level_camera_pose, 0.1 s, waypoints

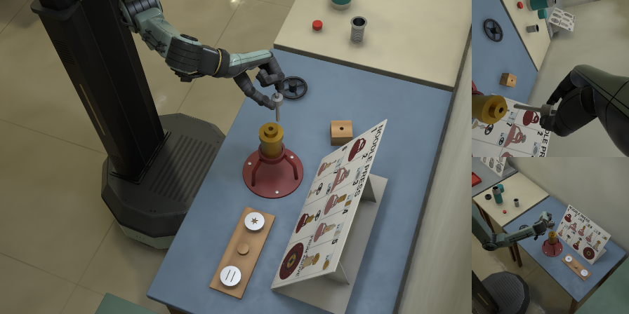R 10 1062 859, 57 71 -42, 61 -1 79, 11, tips 20 36 149, 21 77 150, 9 54 76, -13 52 68. Base. Camera 1388, -7 84 54, 100 8 0
R502765465557571458561499579011t500500500i500500500m500500500r500500500 B500500500

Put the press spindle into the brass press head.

R498768462557571459559499581000t501515496i502484496m500500501
